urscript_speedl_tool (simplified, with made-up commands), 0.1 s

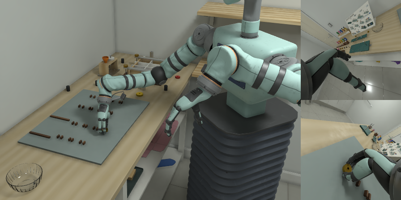R -191 804 1199, 0 100 -1, -20 0 -98, 23, tips 13 19 105, 20 56 105, 5 55 105. L 98 467 714, 0 100 0, 91 0 43, 81, tips 13 10 103, 18 -89 104, 3 -90 105. Base. Camera 828, 1 48 88, 100 -2 0

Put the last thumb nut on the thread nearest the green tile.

right: speedl(in_tool([0.000, 0.000, 0.000, 0.00, 0.00, 0.00]), a=5)
right: rq_move(242)
right: set_thumb([0.010, 0.083, -0.040])
right: set_index([-0.006, -0.039, -0.016])
right: set_middle([-0.005, -0.041, -0.018])
left: speedl(in_tool([0.000, 0.000, 0.000, 0.00, 0.00, 0.00]), a=5)
left: rq_move(0)
left: set_thumb([0.000, 0.000, 0.000])
left: set_index([0.000, 0.000, 0.000])
left: set_middle([0.000, 0.000, 0.000])
set_base([0.000, 0.000, 0.00])
